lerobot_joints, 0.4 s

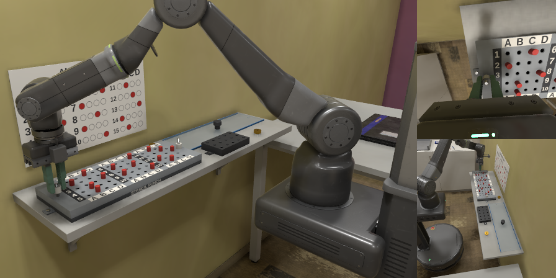R joints -48 58 58 0 64 48, 537 438 60, 0 0 -100, 0 -100 0, 17. Torso joints 487. Base. Camera -270 814 498, 61 -71 -36, -76 -65 1
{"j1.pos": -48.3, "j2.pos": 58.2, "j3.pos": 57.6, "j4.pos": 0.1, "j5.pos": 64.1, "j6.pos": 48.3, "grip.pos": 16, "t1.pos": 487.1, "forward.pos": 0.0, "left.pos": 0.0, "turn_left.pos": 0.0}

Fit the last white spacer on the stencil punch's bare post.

{"j1.pos": -48.2, "j2.pos": 58.9, "j3.pos": 57.9, "j4.pos": 0.1, "j5.pos": 63.0, "j6.pos": 48.3, "grip.pos": 8, "t1.pos": 487.1, "forward.pos": 0.0, "left.pos": 0.0, "turn_left.pos": 0.0}
